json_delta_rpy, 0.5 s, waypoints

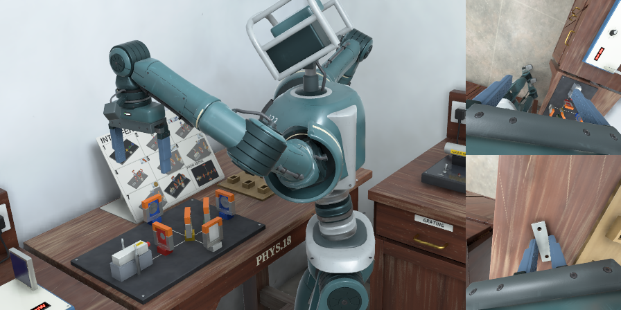R 22 -512 864, 0 0 -100, 100 -10 0, 21. L 360 378 1329, 0 1 -100, 89 -46 0, 110. Base. Camera 6 1537 1824, 14 -91 -38, -99 -12 -7

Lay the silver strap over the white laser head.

{"right": {"position": {"x": -0.1, "y": 0.7, "z": 52.3}, "grip": 0.00}, "base": {"forward": -0.2, "left": 0.1, "turn_left": 0.0}}
